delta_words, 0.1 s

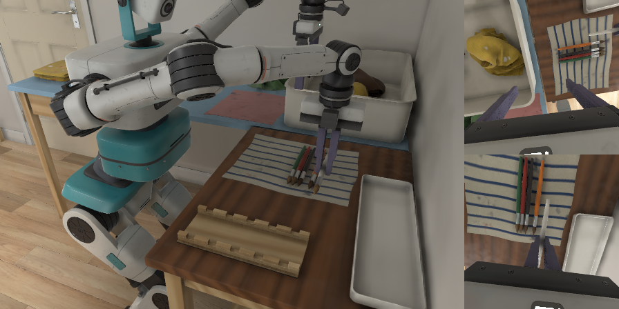R 211 444 697, -1 100 0, 92 1 -39, 12. L 214 328 1013, 0 100 0, -41 0 -91, 128. Base. Camera 516, -1 50 86, 100 1 0

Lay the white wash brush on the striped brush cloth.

R right 28 down 1 away 50 tipaway 0 close 12 L right 0 tipaway 0 B500500500
